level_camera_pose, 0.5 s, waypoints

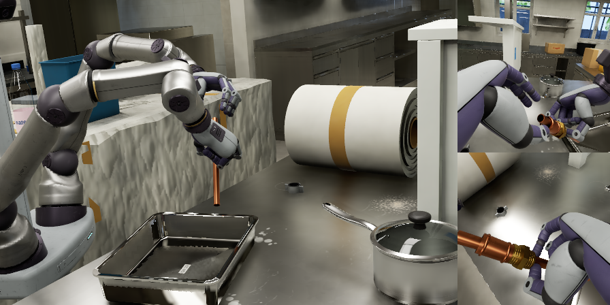R -71 402 1376, -27 72 63, 91 41 -8, 0, tips 17 38 113, 24 63 115, 5 32 79, -11 28 70. L -63 296 1460, -1 68 -73, -91 30 29, 42, tips 17 -22 137, 25 -80 138, 6 -81 138, -14 -81 134. Camera 1472, -2 27 96, 100 9 0
R482600594473572563591541492000t500500500i500500500m500500500r500500500 L484574615499568427409530529042t500500500i500500500m500500500r500500500

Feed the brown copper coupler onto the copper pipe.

R476604573478580555595531492000t501506495i499491495 L482568635499568427409530529042m500499500
